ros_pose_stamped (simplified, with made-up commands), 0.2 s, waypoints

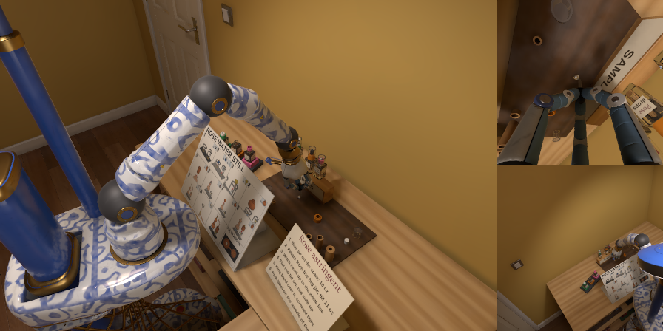R 606 137 87, 25 7 -97, 92 29 26, 7, tips 0 -9 146, 10 6 146, -12 7 146. Base. Camera 217 -645 978, 19 71 -68, 96 -29 -4
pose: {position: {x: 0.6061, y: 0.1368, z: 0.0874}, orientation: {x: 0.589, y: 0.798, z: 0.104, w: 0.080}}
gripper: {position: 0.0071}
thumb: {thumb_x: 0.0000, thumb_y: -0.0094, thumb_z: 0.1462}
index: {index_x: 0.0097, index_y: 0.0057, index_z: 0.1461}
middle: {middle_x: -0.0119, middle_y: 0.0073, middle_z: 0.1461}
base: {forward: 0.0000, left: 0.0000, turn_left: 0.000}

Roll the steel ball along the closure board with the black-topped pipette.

pose: {position: {x: 0.6037, y: 0.1404, z: 0.1096}, orientation: {x: 0.583, y: 0.801, z: 0.105, w: 0.081}}
gripper: {position: 0.0000}
thumb: {thumb_x: -0.0010, thumb_y: -0.0015, thumb_z: 0.1422}
index: {index_x: 0.0015, index_y: 0.0026, index_z: 0.1420}
middle: {middle_x: -0.0011, middle_y: -0.0007, middle_z: 0.1401}
